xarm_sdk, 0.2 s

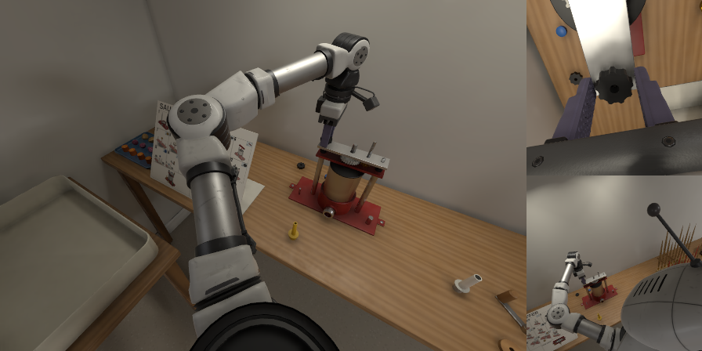R 771 -176 253, -1 1 -100, -89 46 1, 39. Base. Camera 251 1 615, 71 1 -70, 1 -100 0
arm.set_servo_cartesian([771.3, -176.4, 253.3, 179.2, -0.1, -117.6])
arm.set_gripper_position(298)
base.move(0.0, 0.0, 0.0)

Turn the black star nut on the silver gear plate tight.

arm.set_servo_cartesian([771.4, -176.4, 253.3, 179.1, 0.4, -89.1])
base.move(0.0, -0.2, 0.0)
